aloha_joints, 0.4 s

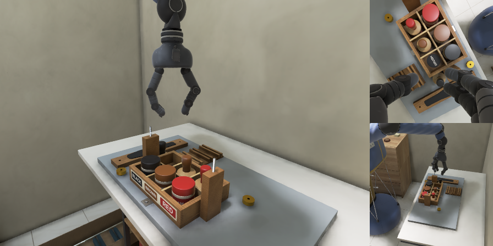R joints 123 18 -122 98 -71 28 14, 776 -79 227, -3 -9 -100, -86 51 -2, 47, tips 0 -35 177, 15 34 178, -15 34 178. Torso joints 535. Base. Camera 445 -565 376, 58 75 -31, 80 -60 3
[2.142, 0.321, -2.135, 1.708, -1.245, 0.490, 0.253, 0.31, 0.000, -0.035, 0.177, 0.015, 0.034, 0.178, -0.015, 0.034, 0.178, 0.535, 0.000, 0.000, 0.000]

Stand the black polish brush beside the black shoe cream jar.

[2.045, 0.304, -2.068, 1.712, -1.176, 0.399, 0.553, 0.31, 0.000, -0.035, 0.177, 0.015, 0.034, 0.178, -0.015, 0.034, 0.178, 0.535, 0.000, 0.000, 0.000]
